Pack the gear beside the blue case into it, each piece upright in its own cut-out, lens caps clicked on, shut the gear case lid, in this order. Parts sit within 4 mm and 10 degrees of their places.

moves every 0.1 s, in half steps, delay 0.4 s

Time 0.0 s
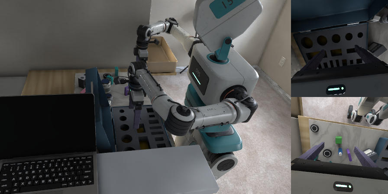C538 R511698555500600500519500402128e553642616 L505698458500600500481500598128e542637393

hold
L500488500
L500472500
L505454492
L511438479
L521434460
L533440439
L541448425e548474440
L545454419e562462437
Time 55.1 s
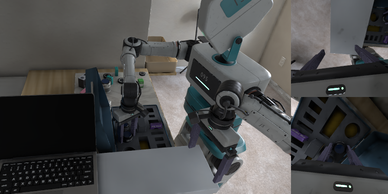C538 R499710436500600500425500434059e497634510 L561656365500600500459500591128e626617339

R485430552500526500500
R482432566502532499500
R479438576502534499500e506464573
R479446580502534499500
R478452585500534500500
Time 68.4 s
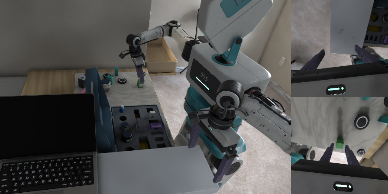C538 R514709557524597508469500595048e556640599 L561656365500600500459500591128e626617339

R500500500500500500460
R500500500500500500460
R500500500500500500460
hold
hold
R500500500500500500490
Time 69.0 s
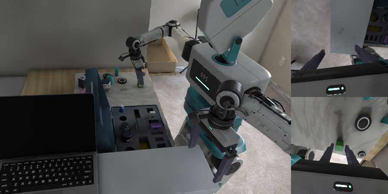C538 R514712557524597508469500595048e555640599 L561656365500600500459500591128e626617339

R500500500500500500490
R499500498500500500490
hold
R500500500
hold
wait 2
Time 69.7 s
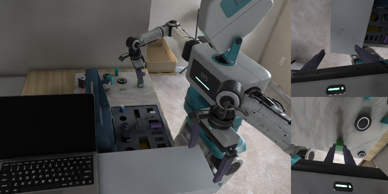C538 R514712557524597508469500595031e555640599 L561656365500600500459500591128e626617339

R502480499
R502460495500498500500
R503446486500492500500
R504438477502484499500
R508444465501474497500
R511456455499468498500
R511466449499464498500
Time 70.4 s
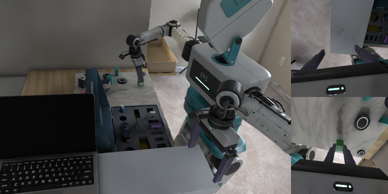C538 R514708557524597508468500595031e556640599 L561656365500600500459500591128e626617339

R511474445499464498500
R511482443499464498500
R513486442500464500500
R514490439500464500500
R512494440499464498500
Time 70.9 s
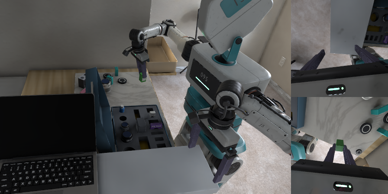C538 R516694545521597515442499582031e543638595 L561655365500600500459500591128e626617339

R512496440497464499500e441480456
R511498438497464499500e441474451
R513500438499464498500
R513500438500464500500
R511500438498464501500
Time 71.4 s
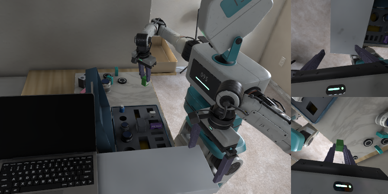C538 R519691530515596522420499560031e529635588 L561656365500600500459500591128e626617339

R511500438497466499500
R511502438499466498500
R511504436499464498500
R511508436498464501500
R512514440498464501500
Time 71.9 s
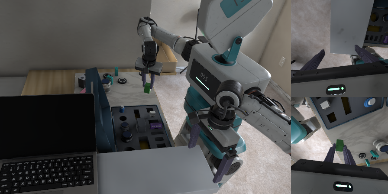C538 R523690511506597525403500525031e509628567 L561655365500600500459500591128e626617339

R510522447500466500500
R509528456499472498500
R507528472497484499500e492506467
R502524489
R500512496
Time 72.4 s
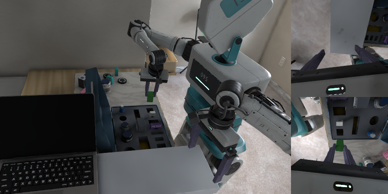C538 R526693494498596526400500491031e499628544 L561656365500600500459500591128e626617339

R500504500500500500500
hold
hold
hold
R499502498
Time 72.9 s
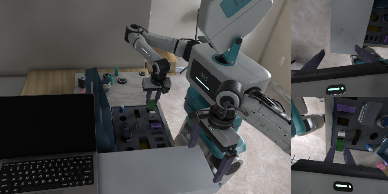C538 R527699489495597525402500480031e498629539 L561656365500600500459500591128e626617339

R497504499
R497508499
R500510500
R502510499
R502510499
R500512500
R500512500
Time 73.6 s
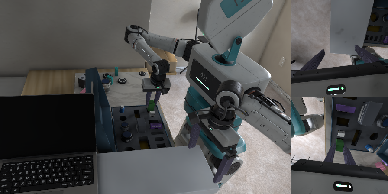C538 R527700489495597525402500480031e497630539 L561656365500600500459500591128e626617339

R500510500
R500510500
R500512500
R500512500
R500510500
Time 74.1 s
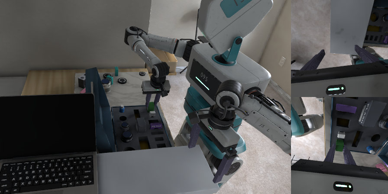C538 R527703489495597525402500480031e497632539 L561656365500600500459500591128e626617339

R500510500
R500510500
R500512500
R500512500
R500508500
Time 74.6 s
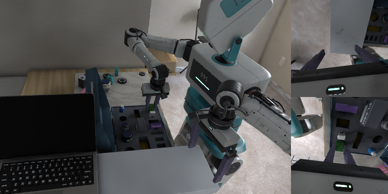C538 R527706489495597525402500480031e497634539 L561656365500600500459500591128e626617339

hold
hold
R500502500500500500510
hold
hold
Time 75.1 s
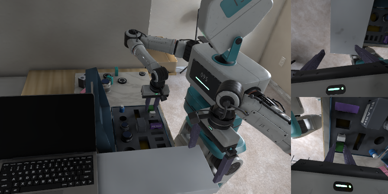C538 R527709489495597525402500480031e497635539 L561656365500600500459500591128e626617339

hold
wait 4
R500480500
R496460501500502500500
R483452513498502501500
R465452526496504500533
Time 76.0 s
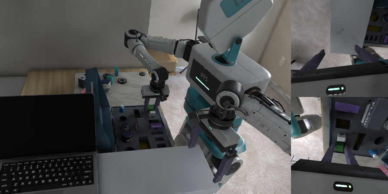C538 R527709489495597525402500480041e497635538 L561656365500600500459500591128e626617339

R442466545493506498500
R423480558493510498500
R417492563491510499500
R415496564491510499500e555504591
R415498565492510501500
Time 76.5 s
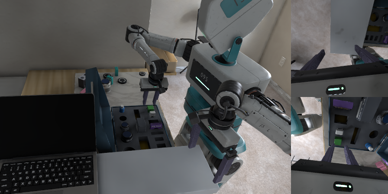C538 R521698493496597523401500483041e501630552 L561656365500600500459500591128e626617339

R415498565492510501500
R415498564492510501500
R415498564492510501500
R415498564492508501500
R415498564492508501500
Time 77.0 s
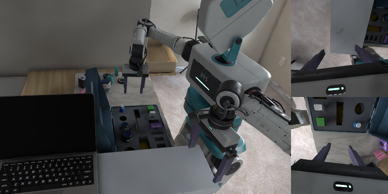C538 R501696509499599515400500492074e513632573 L561656365500600500459500591128e626617339

R420500560492510501500
R426504553492510503500
R439510544492506503500
R452516533494504502500
R469520520
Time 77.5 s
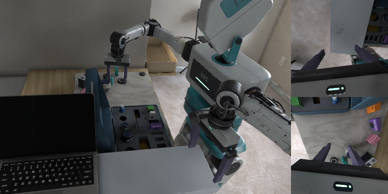C538 R475696529501600505400501502074e523635583 L561655365500600500459500591128e626617339

R484520508501502502500
R494512502
hold
hold
hold
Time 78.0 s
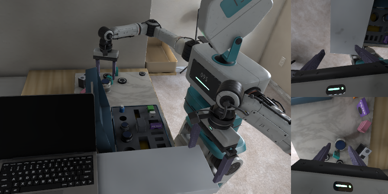C538 R462700538501600500400501507074e522636582 L561656365500600500459500591128e626617339

R500516500
R500530500498498501500
R500540500
R499540498e497502499
R499532498e496500500
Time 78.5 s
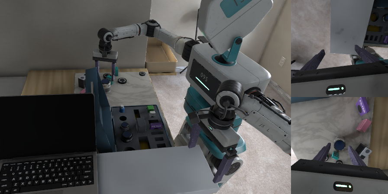C538 R462701538500600500400500507074e522636583 L561656365500600500459500591128e626617339

R500522500e497502499
hold
R500502500
R500500500500500500460
R500500500500500500460
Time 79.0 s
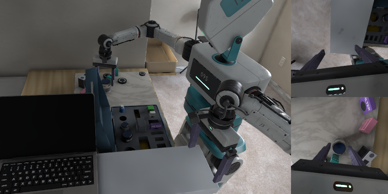C538 R462711538500600500400500507074e522638583 L561656365500600500459500591128e626617339

R500500500500500500460
R500500500500500500460
R500500500500500500490
R500500500500500500490
R500500500500500500490
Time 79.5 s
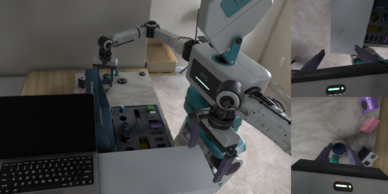C538 R462712538500600500400500506057e522638583 L561656365500600500459500591128e626617339

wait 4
R500480500
R499458498
R500430494
R504412488
R510406471500502500500
R516412451500504500500
R524426432500504500500e476476475
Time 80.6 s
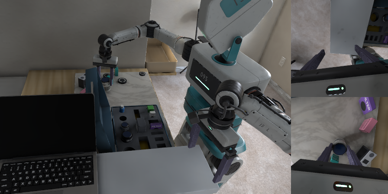C538 R462707538500600500400500507057e523637583 L561656365500600500459500591128e626617339

R527440417500506500500e471472468
R531454410500506500500
R533466405500506500500
R534476402500506500500
R533482400499506498500
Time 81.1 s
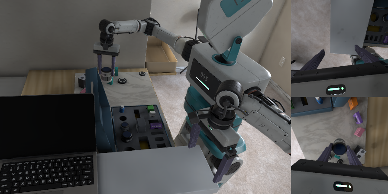C538 R465685528500600500400500509057e519632579 L561656365500600500459500591128e626617339

R533488398499506498500
R533492398500506500500e468478435
R535494399498506501500
R535496399498506501500
R533498400500506500500
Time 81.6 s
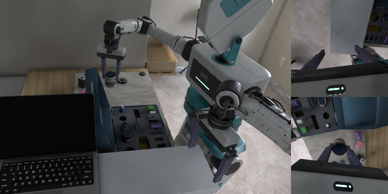C538 R475676499500600500401500515057e506626562 L561656365500600500459500591128e626617339

R533498400500506500500
R535498399498506501500
R535498399498506501500
R535500399498506501500e496486410
R535500398498506501500e503486405
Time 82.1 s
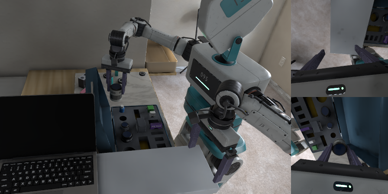C538 R484675471500600501402500521057e499621540 L561656365500600500459500591128e626617339

R533504400500506500500e510490405
R534510402500506500500
R532520403498506501500
R530532408498504501500
R525548424498504501500
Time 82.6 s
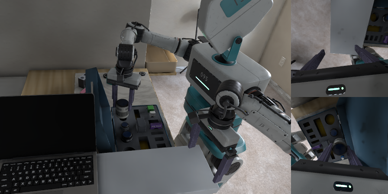C538 R493675445500600501404500527057e498619519 L561656365500600500459500591128e626617339

R518562444498504501500
R509564471
R503556490
R500542500
R500528500
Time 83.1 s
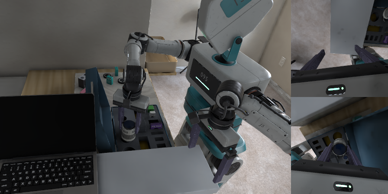C538 R502685418500600501405500532057e504623492 L561656365500600500459500591128e626617339

R501514502
hold
hold
hold
hold
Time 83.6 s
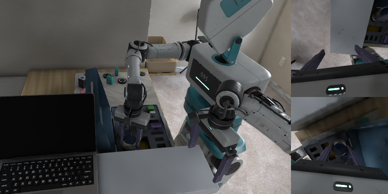C538 R503697416500600500405500533057e503629491 L561656365500600500459500591128e626617339

R498498501
R500500500
R501504502
R501508502
R500508500
R500508500
R500510500
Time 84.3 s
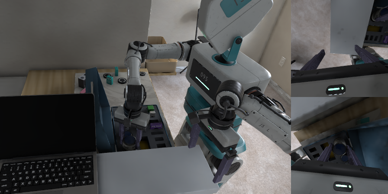C538 R503698416500600500405500533057e503629491 L561656365500600500459500591128e626617339

R500510500
R500508500
R502508499
R502510499
R500510500
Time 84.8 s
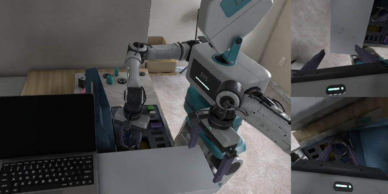C538 R503701416500600500405500532057e503631491 L561656365500600500459500591128e626617339

R500508500
R500508500
R501510502
R501510502
R500508500
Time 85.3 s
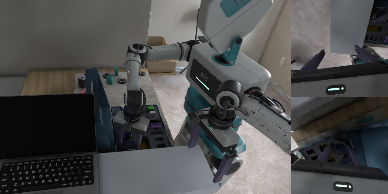C538 R503704416500600500405500532057e503632491 L561656365500600500459500591128e626617339

R500508500
hold
hold
R500500500500500500510
hold
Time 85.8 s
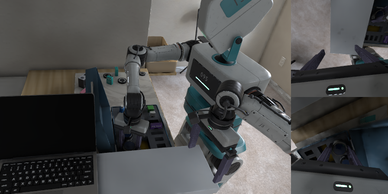C538 R503708416500600500405500533057e503634491 L561656365500600500459500591128e626617339

hold
hold
hold
hold
R500482500
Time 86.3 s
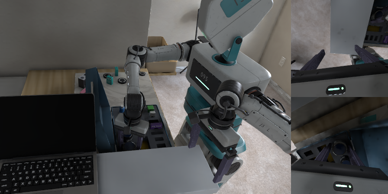C538 R503708416500600500405500533067e503634491 L561656365500600500459500591128e626617339

R498460501
R496444508
R495438521500500500475
R488446549
R482460579
R477472594
R477478598
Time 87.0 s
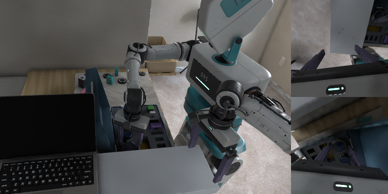C538 R503701417500600500405500533067e503630492 L561656365500600500459500591128e626617339

R477482598
R475482599501502497500
R475480601
R475480599502502499500
R475482599e515494593
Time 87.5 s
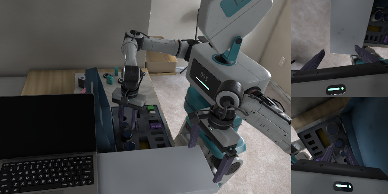C538 R497689440499600499405500532042e497625519 L561656365500600500459500591128e626617339

R475482599502502499500e520496589
R472482598e525500585
R470486598e529502579
R468488597502502499500
R463490595
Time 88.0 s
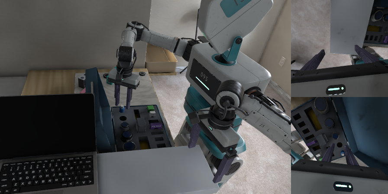C538 R490684468500600499406500534042e500624545 L561656365500600500459500591128e626617339

R456496593
R450502589502502499500
R441508584
R433516574501502502500
R425530557501502502500
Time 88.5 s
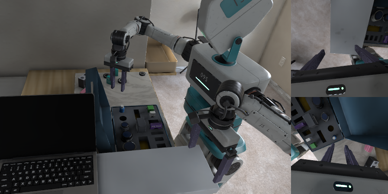C538 R481680495500600499406501535042e509626566 L561655365500600500459500591128e626617339

R416542539
R413550517503502501500e474502465
R413554502
R419552494501502502500
R425550494
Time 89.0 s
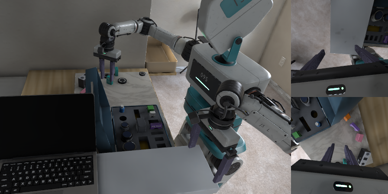C538 R465684514501600499407501537042e512630571 L562655365500600500459500591128e626617339

R437542496
R451534495
R468528495
R482522496
hold
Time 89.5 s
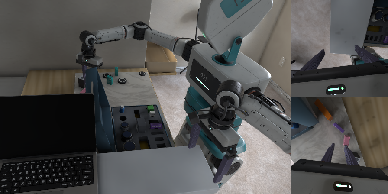C538 R443698516502600500408501538042e504632559 L561656365500600500459500591128e626617339

R497502499
hold
hold
R499512498498502501500
R502524499498504501500
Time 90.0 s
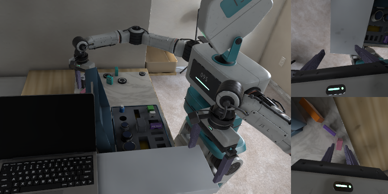C538 R435705516501600500408501538042e501635551 L561656365500600500459500591128e626617339

R502530499500504500500
R500530500
R500524500
R500516500
R500508500
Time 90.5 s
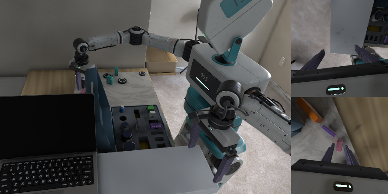C538 R435708516500600499408500540042e501636552 L561656365500600500459500591128e626617339

hold
hold
R500500500501500502460
R500500500501500502460
R500500500500500500460
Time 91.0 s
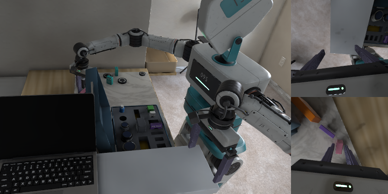C538 R435713516500600500409500540042e501639552 L561656365500600500459500591128e626617339

hold
R500500500500500500474
hold
hold
hold
hold
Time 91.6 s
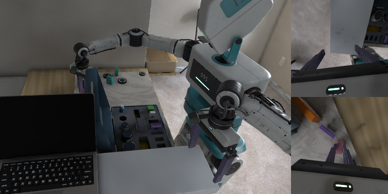C538 R435713516500600500409500540025e501639552 L561656365500600500459500591128e626617339

hold
R500482500
R500460500
R504438499
R509422497500502500500
R522414490500508500500
R537414480499512498500
R557426470501518497500
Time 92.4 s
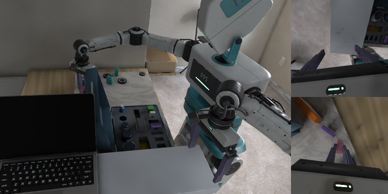C538 R435705515499600500408499540025e501636553 L561656365500600500459500591128e626617339

R572438465501524497500
R581452459499526498500
R585466458499526498500e515482522
R588476455499526498500
R590482454499526498500
